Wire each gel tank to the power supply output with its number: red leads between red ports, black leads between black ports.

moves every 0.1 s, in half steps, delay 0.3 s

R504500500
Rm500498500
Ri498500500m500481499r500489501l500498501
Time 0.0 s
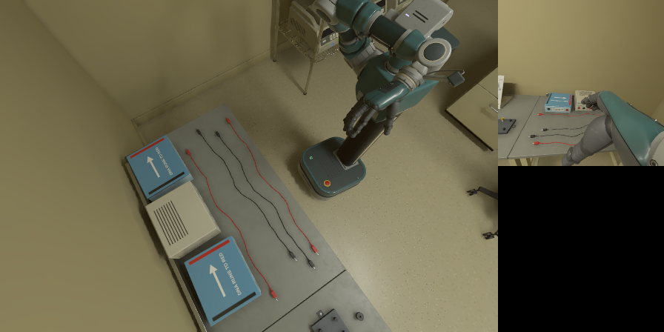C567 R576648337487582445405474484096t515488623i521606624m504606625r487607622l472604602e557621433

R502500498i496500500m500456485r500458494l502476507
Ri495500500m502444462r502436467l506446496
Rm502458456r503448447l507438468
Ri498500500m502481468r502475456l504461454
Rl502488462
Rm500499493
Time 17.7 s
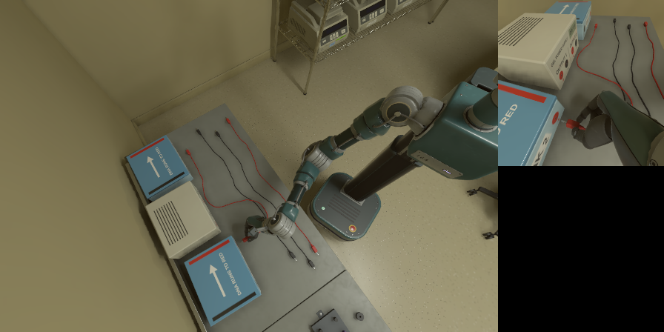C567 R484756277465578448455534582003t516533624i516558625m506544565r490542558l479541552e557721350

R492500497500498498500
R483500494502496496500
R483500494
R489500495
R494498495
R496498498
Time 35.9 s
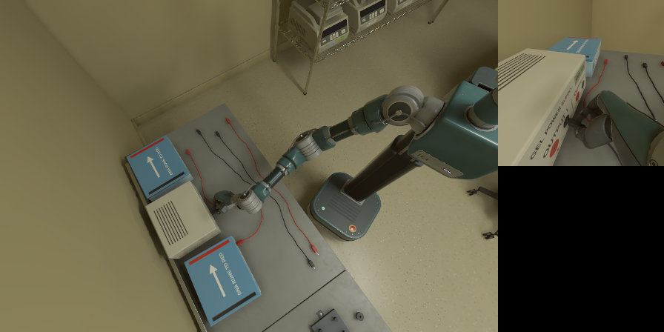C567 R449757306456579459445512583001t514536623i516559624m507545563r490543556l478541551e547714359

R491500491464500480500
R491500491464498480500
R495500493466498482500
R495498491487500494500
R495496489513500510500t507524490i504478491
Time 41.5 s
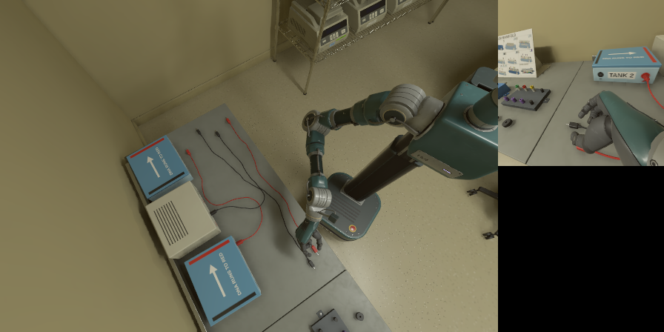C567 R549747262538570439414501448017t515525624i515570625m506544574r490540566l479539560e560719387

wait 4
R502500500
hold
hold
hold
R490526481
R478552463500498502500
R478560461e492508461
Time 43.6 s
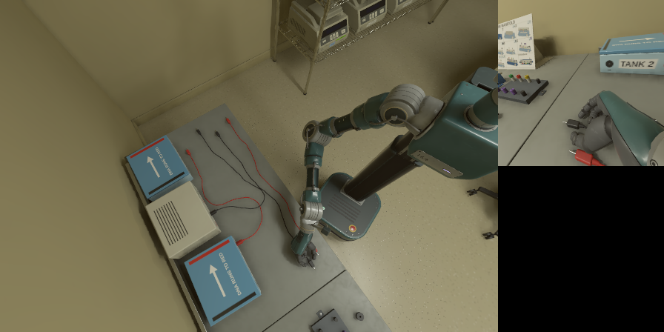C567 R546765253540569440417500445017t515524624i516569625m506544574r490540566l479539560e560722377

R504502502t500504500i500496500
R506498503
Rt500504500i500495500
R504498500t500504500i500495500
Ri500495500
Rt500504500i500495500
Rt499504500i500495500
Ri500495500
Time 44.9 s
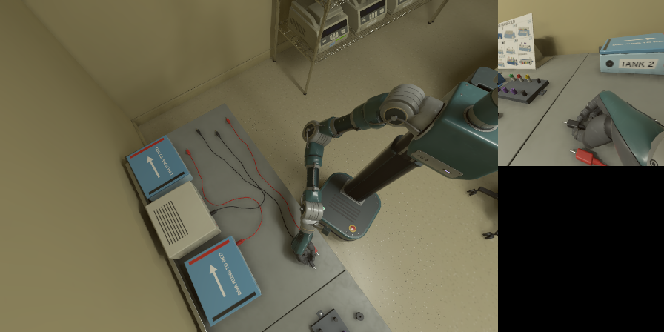C567 R546764253540570440416500445003t515533625i516559626m506544574r490540566l479539560e560722377

R500468502t501514495m500500497r500500497
R489456509498510498500m500500497r500500497l501500497
R478452518498522496500m500500497r500500497
R469462523496530496500
R461478526497534494500m500500497r500500497l500500498
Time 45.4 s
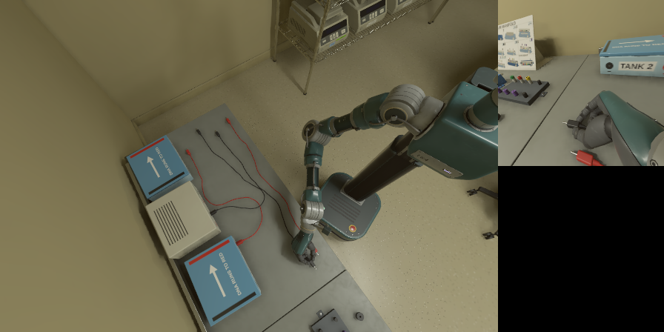C567 R546761254540570440416500445002t515534624i516558625m506544571r490540563l479539557e559721378

R459488527497536494500
R459488527497536494500
R459488527497536494500m500500497r499501498l500501498
R459488527499536494500e539518492
R459488527499538494500e538518488
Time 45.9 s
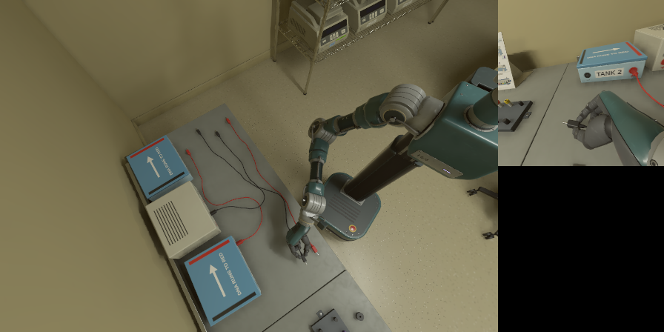C567 R536753259526566430405504469002t515534624i516558625m506544567r491540559l479539553e569726382

R459486527496538496500m500501498r500502499l500501499
R459488527496536496500
R459488527497536494500
R459486525497536494500
R459486525499538494500
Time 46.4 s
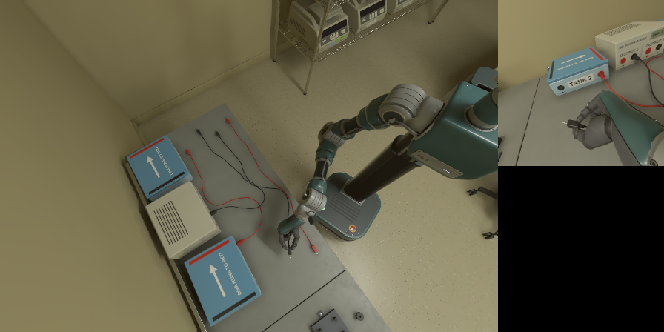C567 R523750267505563423400510502002t515534624i516558625m506545564r490541557l479541551e580731379

R459486525499538494500
R459486525497536494500e512506463
R459486525497536494500e504504464
R459486527499536494500e490500469
R459486525499536494500e477498473
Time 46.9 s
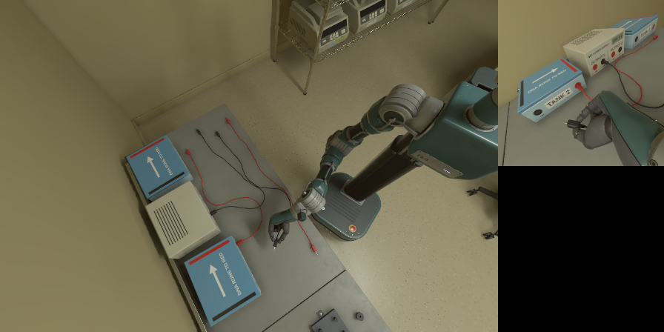C567 R511747274483562423407517534002t515534624i516558625m506546563r490542556l478541551e588735370

R457486525498538496500e475496471
R459486525497538494500e473494471
R459486525497536494500e467490472
R457484525499536494500e470490466
R457486523499536494500e473490459
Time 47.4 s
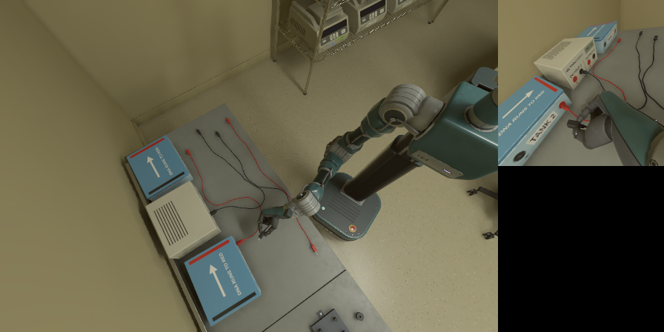C567 R498744282462561431425523562002t515534624i516558625m506546563r490542556l478541551e585735362

R459486523497536494500e466488464
R459486525497536494500e457482471
R457484527499536494500t502513496r500501499l500501500e458480467
R457484525499536494500e465480458
R463486520499532494500e471480458
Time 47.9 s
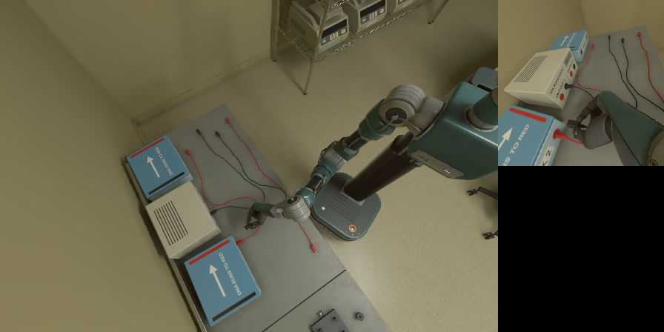C567 R486741289445562444451530582002t515534624i516558625m506546563r490542556l478541551e577732353

R470488517498528496500
R478492514498520498500
R487494509498512498500
R495496506500506498500
hold
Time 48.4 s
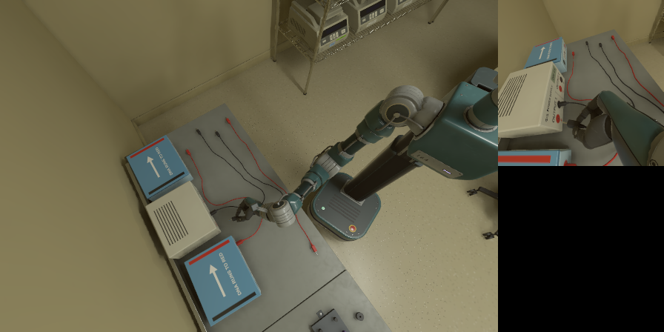C567 R474737296434565462479533592002t515534624i516558625m506546563r490543556l478542551e568727344

hold
hold
B499500504
B497502517
B495504534
B492506550
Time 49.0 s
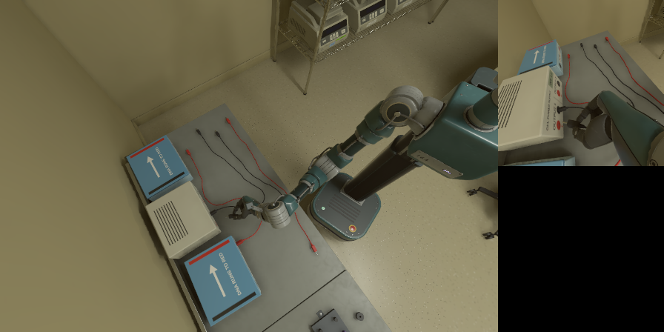C567 R472737297433566465485534593002t515534624i516558625m506546563r490543556l478542551e566726342

B490508561
R504496500500502502500 B489509567
B490508567
R502500500500500500500 B490507562
B492506551
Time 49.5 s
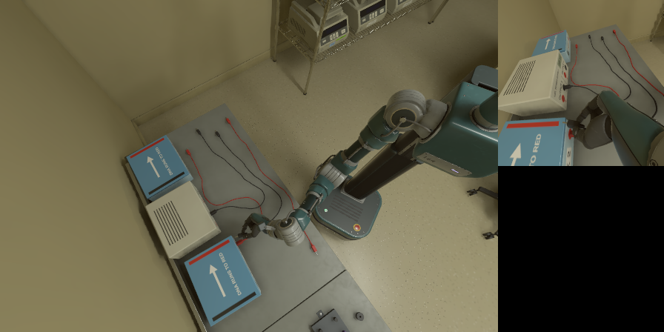C567 R484737275438566456473534590002t515534624i516558625m506546563r490543556l478542551e572726332

B494504535
B497502517
hold
hold
hold
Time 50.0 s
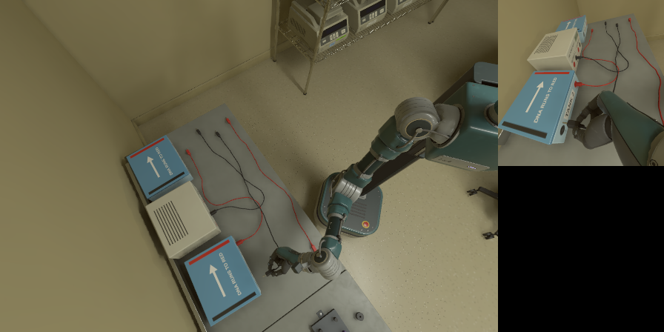C567 R508737245448565445455534583002t515534624i516558625m506546563r490543556l478542551e582726318

hold
hold
R500530498
R494562495
R494572495
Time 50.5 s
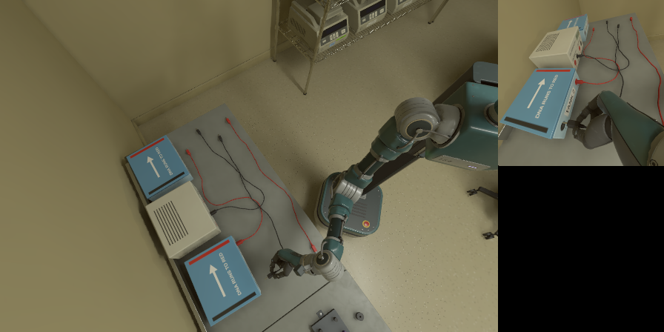C567 R508737244449565445455534582002t515534624i516558625m506546563r490543556l478542551e582726318

R494560495
R493550495
R491538495
R491520495
R494506497
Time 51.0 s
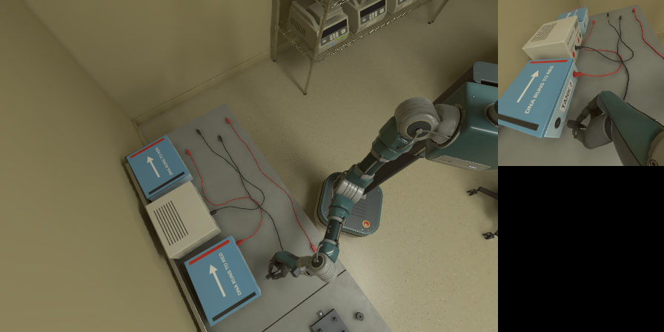C567 R507751242449566445455534582002t515534624i516558625m506546563r490543556l478542551e584727319

R496498500
hold
hold
hold
hold
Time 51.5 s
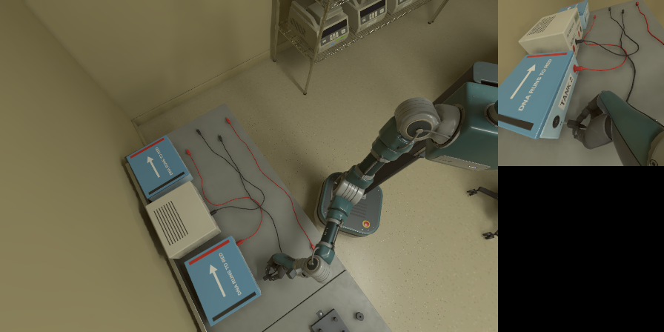C567 R505756241449565445455534582002t515534624i516558625m506546563r490543556l478542551e583726318

R495502493500502498500
R486504484502506496500
R485502486
R491500493
R494498497
R496496498
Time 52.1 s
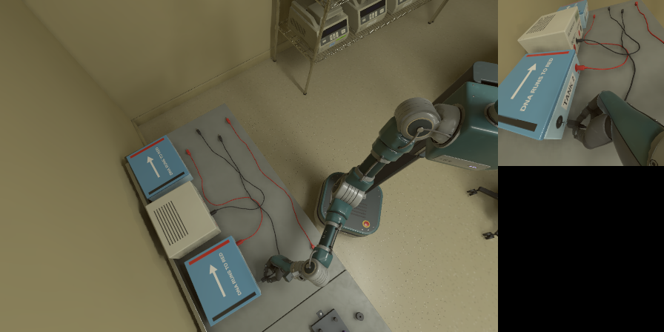C567 R502757239449567446457534584002t515534624i516558625m506546563r490543556l478542551e582724314

R498498498
R498498500
hold
hold
Rt503514496
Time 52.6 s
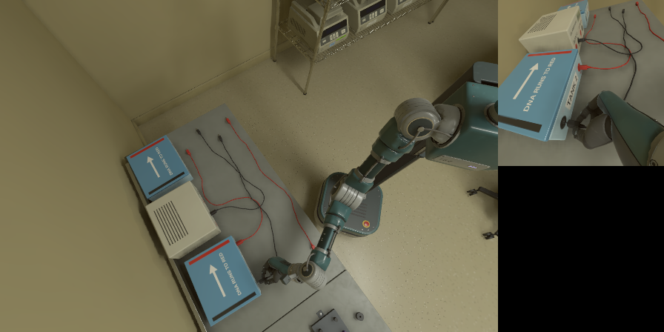C567 R500757238448567447457534584002t515534624i516558625m506546563r490543556l478542551e581722312

hold
R500500500498500500500t504517495i503484494
R498500500485500492500t504524490i504476489m500499500e491500509
R494500499472502485500t505525490i505475489
R490500501466500482500i504474488
R490500497470500482500
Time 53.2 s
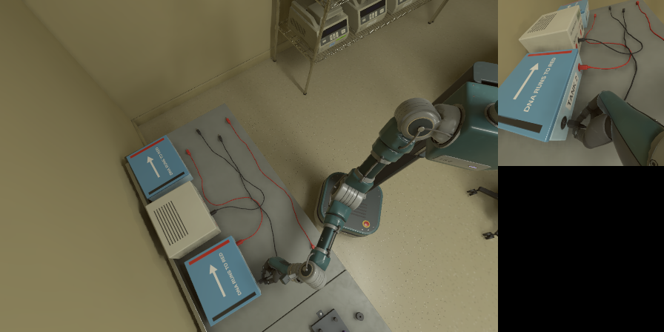C567 R500757238449567446458536583002t515535624i516558625m506546563r490543556l478542551e580722312

R494498497493500495500
R497494494519500512500
R495494489532500520500
R495494489534500520500
R495494489534500522500
